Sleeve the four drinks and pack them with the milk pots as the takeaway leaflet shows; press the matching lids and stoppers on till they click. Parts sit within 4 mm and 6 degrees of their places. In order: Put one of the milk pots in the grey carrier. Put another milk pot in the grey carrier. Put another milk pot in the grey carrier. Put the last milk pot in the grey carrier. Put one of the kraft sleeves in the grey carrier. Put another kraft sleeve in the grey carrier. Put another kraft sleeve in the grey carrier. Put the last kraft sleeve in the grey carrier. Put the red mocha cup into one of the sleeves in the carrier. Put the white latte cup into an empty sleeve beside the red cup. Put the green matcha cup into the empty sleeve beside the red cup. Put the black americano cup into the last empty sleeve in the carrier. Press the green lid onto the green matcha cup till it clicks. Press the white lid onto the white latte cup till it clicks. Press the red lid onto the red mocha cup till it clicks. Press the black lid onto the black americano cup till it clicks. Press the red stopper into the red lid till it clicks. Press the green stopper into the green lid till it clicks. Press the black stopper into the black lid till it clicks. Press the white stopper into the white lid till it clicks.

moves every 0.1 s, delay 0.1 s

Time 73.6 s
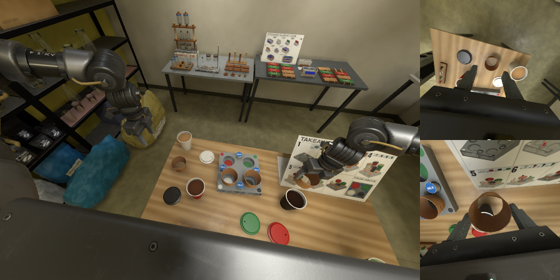C553 R605651311500600500600500491084e644557273 L433621342500600500519500598055e380530320

R450497536500508500500e459494550
R451507535500508500500e456499547
R453516534500507500500e455507542
R454521534501507500500
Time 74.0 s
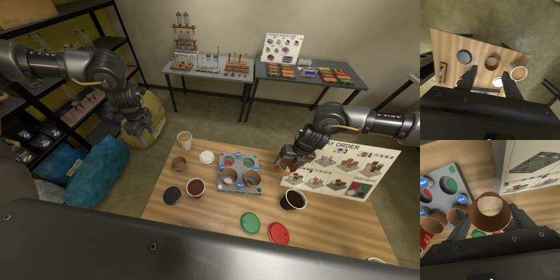C553 R585650325500600500598500480084e629555293 L433621342500600500519500598055e380530321

R454523533501507500500
R454522533501508500500
R455521532501508500500
R463517526501506500500
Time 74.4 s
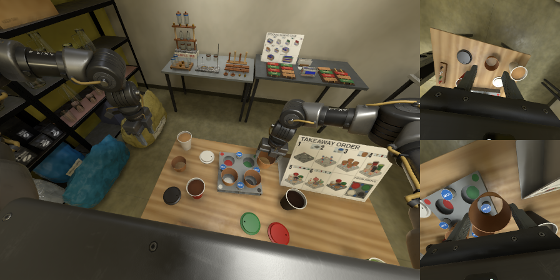C553 R567659339500600499595500470084e610562306 L433620342500600500519500598055e380529320

R473512519501504500500
R487506510
hold
R501500500
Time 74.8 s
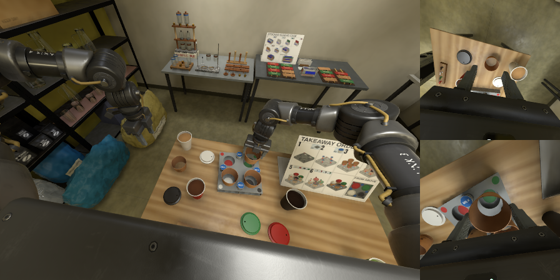C553 R556664347500600500593500464084e597567312 L433621342500600500519500598055e381529320

hold
hold
R500516500
R501530501500501500500
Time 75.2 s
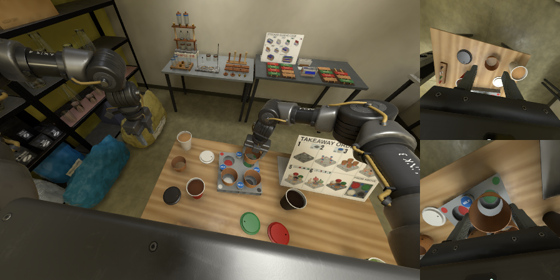C553 R556664347500600500593500464084e597567312 L433620342500600500519500598055e380529320

R501532500
R501521501
R500510500
R500503499500500500500
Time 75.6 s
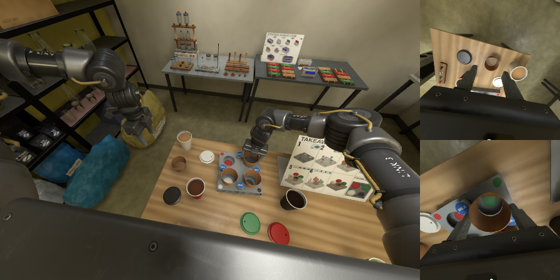C553 R556674347500600500593500463084e594574311 L433620342500600500519500598055e380529320

hold
hold
hold
R500500500500500500522 L500500500500500500540
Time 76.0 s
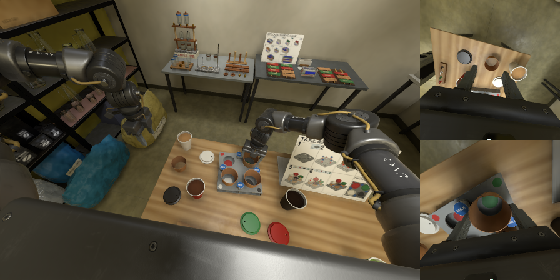C553 R556675347500600500593500463084e594575311 L433620342500600500519500598055e381529320

L500500500500500500540
L500500500500500500540
L500500500500500500537
hold
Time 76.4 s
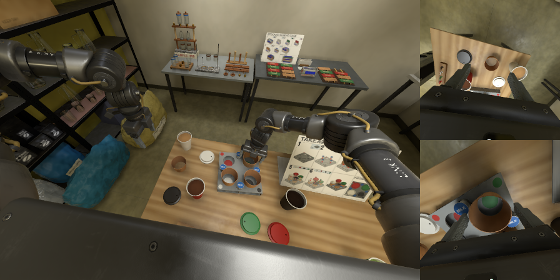C553 R556675347500600500593500463106e594575311 L433620342500600500519500598090e380530320

hold
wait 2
R500494500 L506502500500501500500
R500482500 L515506502500503500500
R504469498 L522517504500504500500
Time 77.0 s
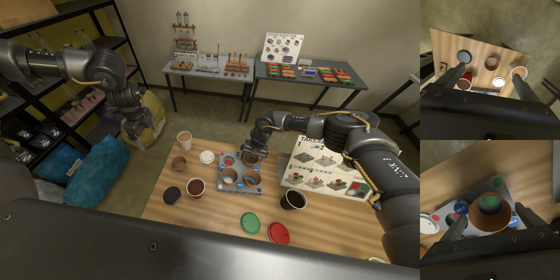C553 R556675347500600500593500463106e594574311 L433621342500600500519500598106e381530321

R511459493e522470497 L522531504500504500500
R520456485e530467493 L520544503500503500500
R527458479 L517549502500503500500
R532463474 L514550502500503500500
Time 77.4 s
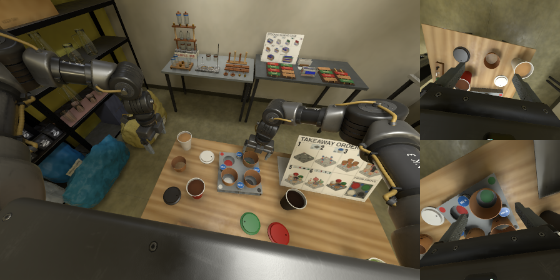C553 R560660344500600501593500463106e602564310 L441632344500600500524500597106e389536327

R534464473e539467480 L513551502
R534463473e537464478 L514551502501502500500
R534463473e535465475 L514550502501503500500
R534464472e533464472 L514550502e520533507
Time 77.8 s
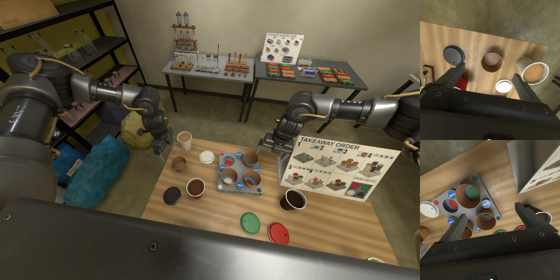C553 R572646334500600501593500463106e617552302 L447653345499600500528501596106e397551333

R535464472e531465469 L514550503500502499500e521533505
R535464473e531468466 L512544502501502499500
R534465473e528467464 L509534501501502500500
R530468475e523471466 L506521501
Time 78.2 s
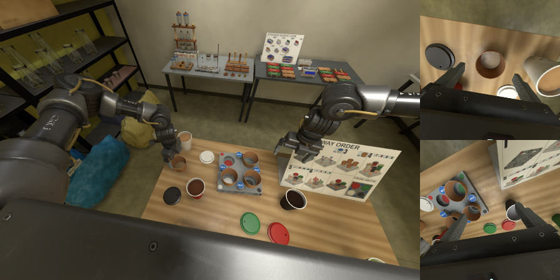C553 R586631324500600501593500463106e630539290 L452672346500600499531501595106e406564335

R523475481e517480473
R515484487
hold
hold
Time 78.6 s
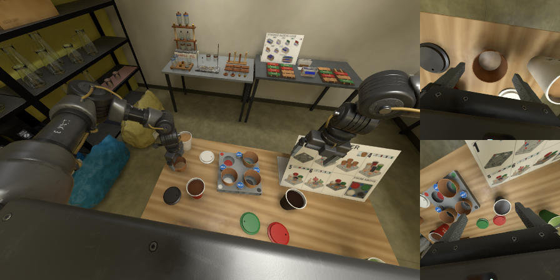C553 R595621316500600501593500463106e638530279 L454677346500600500532500595106e409568336

hold
L500500500
L500502499
L500512499500501500500
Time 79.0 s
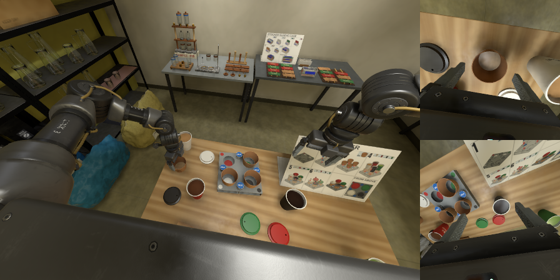C553 R595621315500600500593500463106e638530278 L454677346500600500532500595106e409568335

L500522499
L500523499
L500516500
L499508500
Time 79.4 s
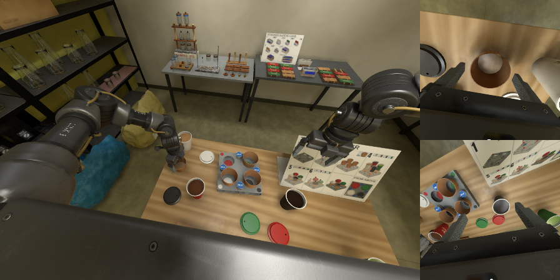C553 R595621315500600500593500463106e638530278 L454684346500600500532500595106e410572335

hold
hold
hold
hold
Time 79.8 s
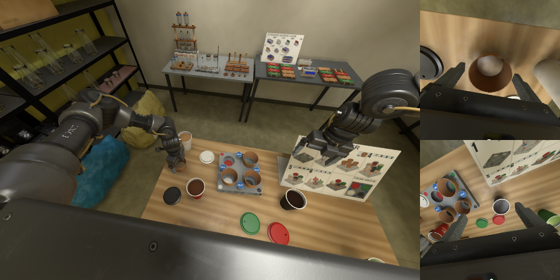C553 R595621315500600500593500463106e638530278 L454686346500600500532500595106e410574335

L500500500500500500475
hold
hold
hold
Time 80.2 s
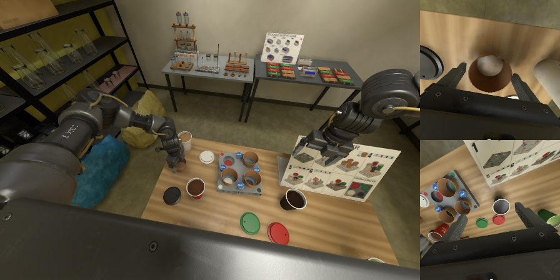C553 R595621315500600500593500463106e638530278 L454686346500600500532500595093e410574335

hold
hold
L506497501500498500495
L516491501500494500500
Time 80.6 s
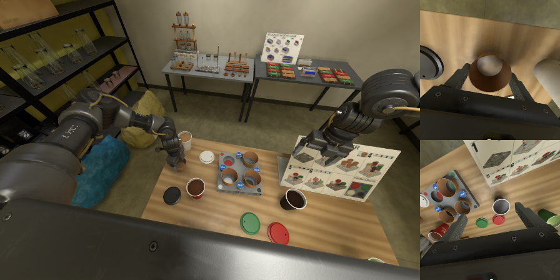C553 R595621315500600500593500463106e638530278 L454686346500600500532500595084e411574335

L530484502500489500500
L542479503499485500500
L550476504499482500500e538491509
R501500500 L553476504500481500500e542491508
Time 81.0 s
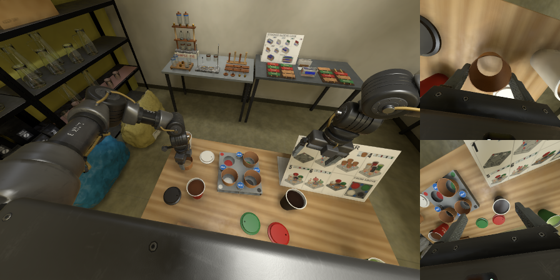C553 R595621315500600500593500463106e638530278 L466679347500600500517500599084e417573337

L553478503500481500500e544493506
L553479503500481500500
L553478503500481500500
L553478503500481500500
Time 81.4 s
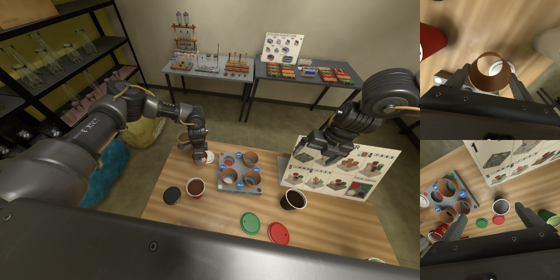C553 R596621315500600500593500463106e638530278 L490669348500600500487500599084e439569339

L553483504500481500500
L553490503500481500500
L554496503501481500500
L553499503501480500500
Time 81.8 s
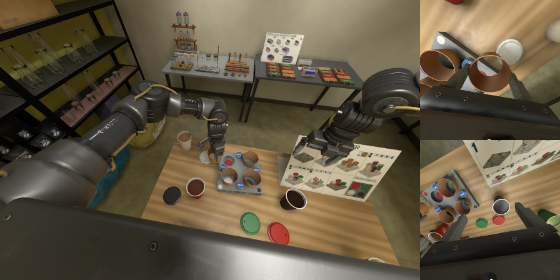C553 R595621315500600500593500463106e638530278 L509664349500600499464501593084e453569337

L547499503501482500500e551503482
L536499502500487500500e540500483
L523500502501492500500
L509501501
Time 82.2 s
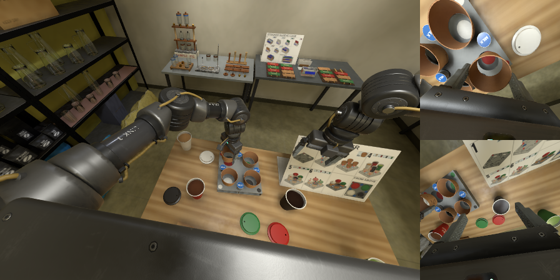C553 R595621315500600500593500463106e638530278 L526664350500600499445500583084e473571330

hold
hold
hold
L500515500
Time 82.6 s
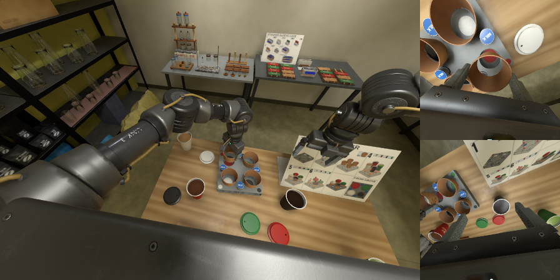C553 R596621315500600500593500463106e638530278 L527665350500600500443500582084e476571329

L500529499499499500500
L499532499
L499521500
L500510500501500499500
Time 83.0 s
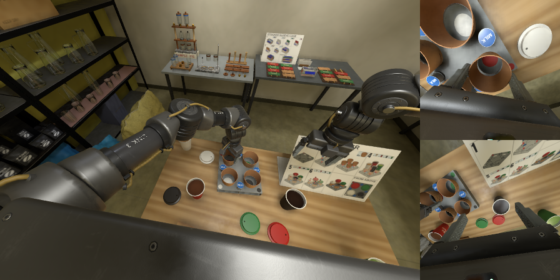C553 R595621315500600500593500463106e638530278 L527674350500600499442501582084e478577326

hold
hold
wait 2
L500500500500500500524
hold
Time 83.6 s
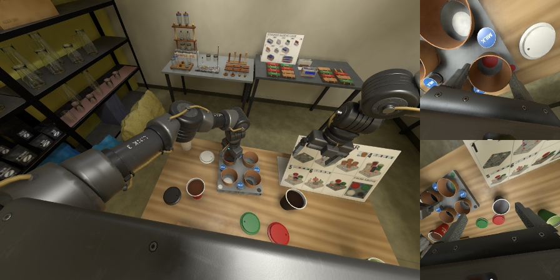C553 R595621315500600500593500463106e638530278 L527676350500600500442500582084e478579325

hold
hold
hold
hold
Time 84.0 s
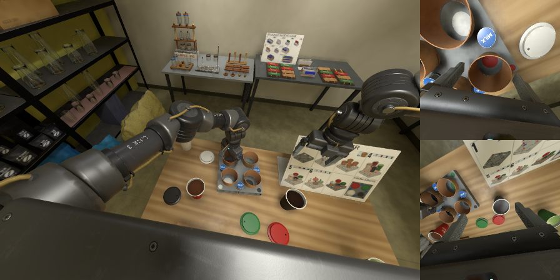C553 R595621315500600500593500463106e638530278 L527676350500600500442500582108e478579325

L500493500
L500482500
L496469498500501500500
L491461492500504500500
L481465482500508500500e466476520
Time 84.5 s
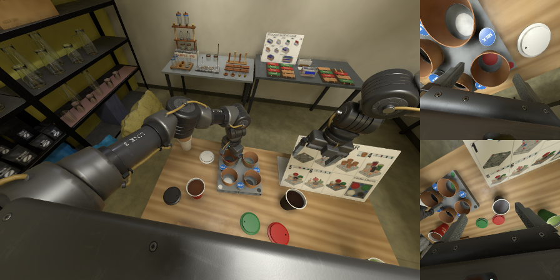C553 R595621315500600500593500463106e638530278 L526668349500600500443500582108e473572330

L471479472500512500500e462479519
L463494464499515501500e461485515
L460501461499517501500e462492512
L459504460499517500500e465499509
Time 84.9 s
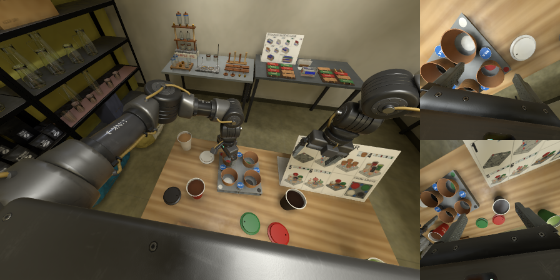C553 R596621315500600500593500463106e638530278 L517660340500600501455499589108e462567335

L459505460499517500500e465502507
L460505459499517500500
L460505459499517501500
L461505460499516501500
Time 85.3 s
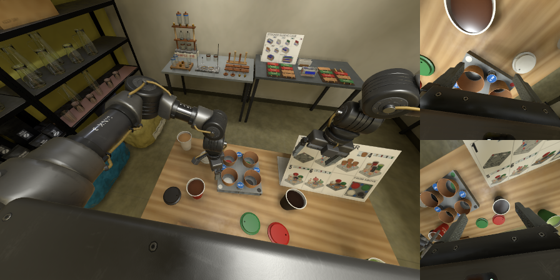C553 R595621315500600500593500463106e638530278 L501661325501600501477499597108e448566338

L460505461499517500500
L465504465499515500500
L473503473499511500500
L483502484500507501500
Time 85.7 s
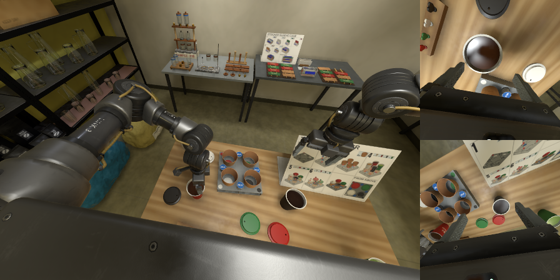C553 R596621316500600500593500463106e638530278 L485663309501600500501500600108e437570339

L492501493
hold
hold
hold
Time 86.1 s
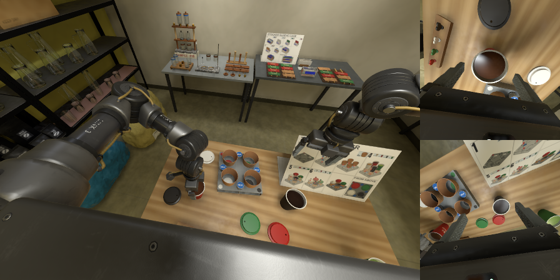C553 R596621315500600500593500463106e638530278 L481663306500600500506500600108e437570339

L500511500e500506499
L500521500e500514497
L499523500
L500516499
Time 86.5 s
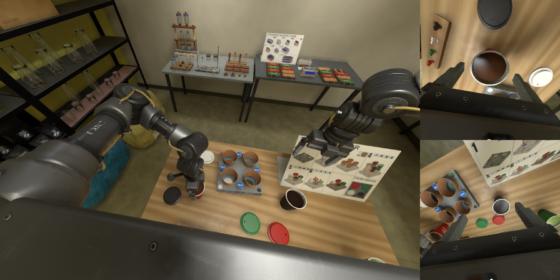C553 R596621316500600500593500463106e638530278 L482667306500600500505500600108e437573338

L500507500
hold
hold
L500500500500500500473
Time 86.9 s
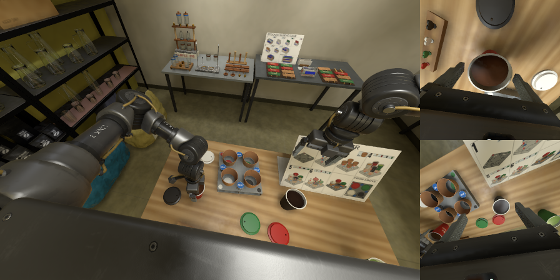C553 R595621315500600500593500463106e638530278 L482671306500600500505500600108e437576337

hold
hold
hold
hold
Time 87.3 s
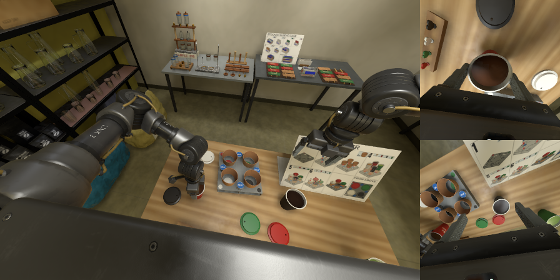C553 R595621315500600500593500463106e638530278 L482672306500600500506500600088e437576337

hold
L500498501
L505491505500504500490
L510480510500509500500
L517468516500515499500
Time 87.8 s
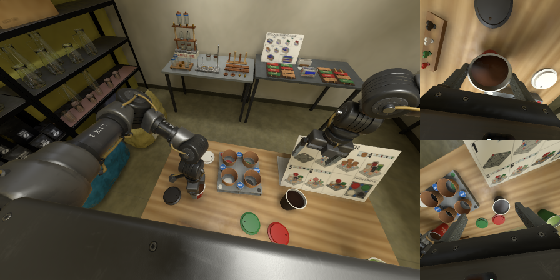C553 R596621315500600500593500463106e638530278 L483670307500600500509500600088e437576337

L520460519500519500500
L523456522500521500500
L523456522500521500500
L522460522500521499500e511461502
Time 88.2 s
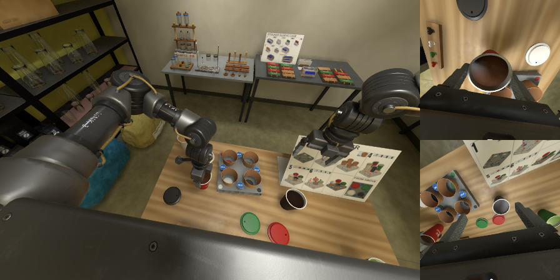C553 R595621315500600500593500463106e638530278 L492652316500600499537501593088e442559340

L523465522500521499500e515459499
L523478523501521500500e519463498
L523489523501521500500e519477497
L523497523501521500500e518490497
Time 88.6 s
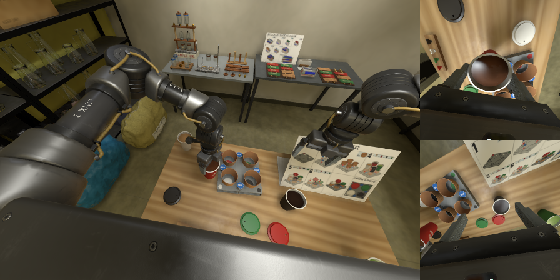C553 R596621315500600500593500463106e638530278 L500644323500600500560500580088e447548340

L523498522500520500500e517496497
L522499522500520500500e519495496
L522499522501521499500e518497496
L522499523501521499500e520501495
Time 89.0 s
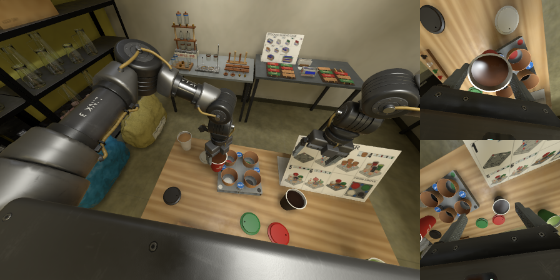C553 R596621315500600500593500463106e638530278 L510643333500600499582501557088e456544337

L523498522501521499500
L522499522500521500500
L523499522501521500500
L522499522501521500500
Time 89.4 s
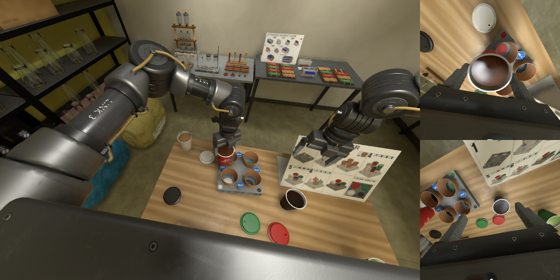C553 R595621315500600500593500463106e638530278 L519643342500600499595500531088e465545335

L521498521501520500500
L518498518501516500500
L512498512501512500500
L506499506
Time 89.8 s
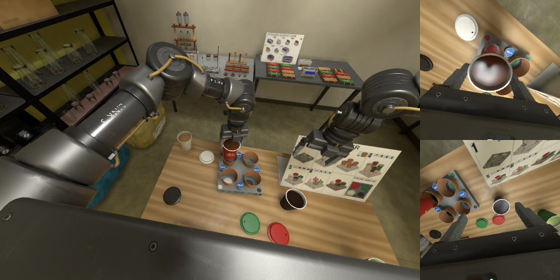C553 R595621315500600500593500463106e638530278 L526643349500600500599500511088e473544332

hold
L500499500500500499500
hold
hold
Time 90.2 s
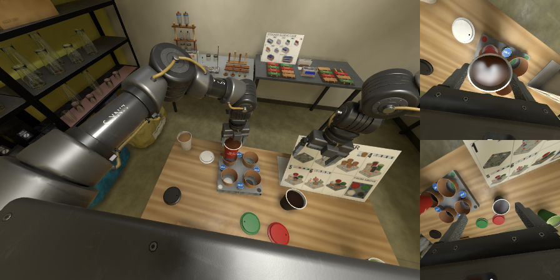C553 R595621315500600500593500463106e638530278 L527643350500600500600500507088e475545331

L500512500
L501526500500501500500
Re499500500 L500539499e507534498
L500542499e505539497
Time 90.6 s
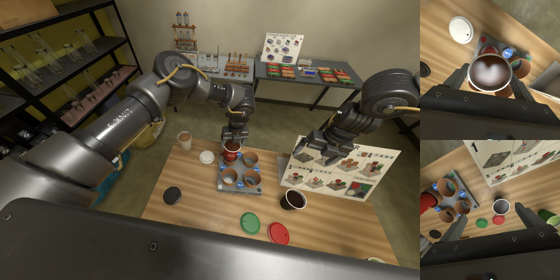C553 R595621315500600500593500463106e638530278 L527652350500600500600500506088e476552331

L500544499e505544495
L499543499e506541493
L499533499e505530494
L500519499e504516496
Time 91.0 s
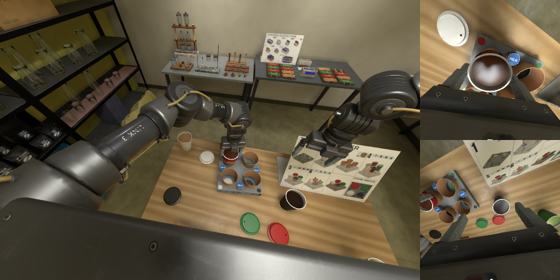C553 R596622315500600500593500463106e638530278 L527668350500600500600500506088e478565329

L500507500e503506498
Le501501500
L500499500500500500500
hold
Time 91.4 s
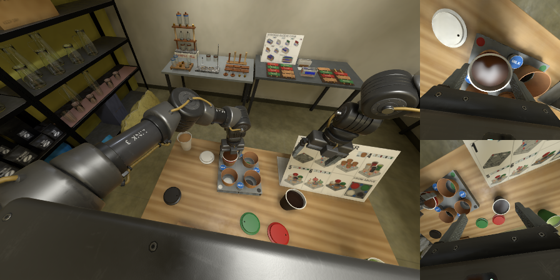C553 R596621316500600500593500463106e638530278 L527671350500600500600500506088e479569328

hold
L500500500500500500520
hold
hold
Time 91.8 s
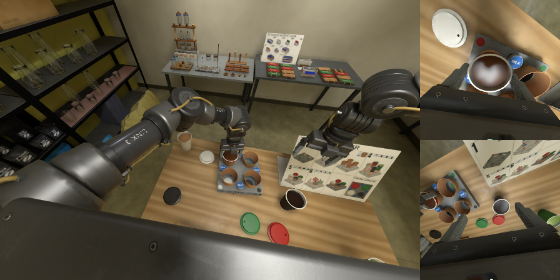C553 R595621315500600500593500463106e638530278 L527671350500600500600500506098e479569328

hold
L500495500
L499484500
L499476500
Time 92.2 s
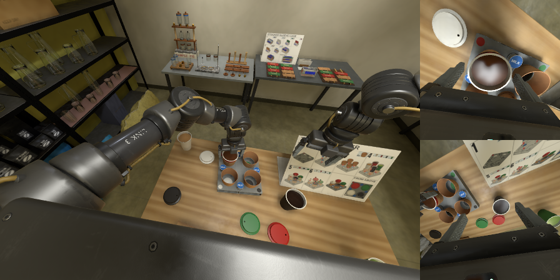C553 R595621315500600500593500463106e638530278 L527668350500600500600500506108e478567328

L499475500
L500482499
L500490500
hold
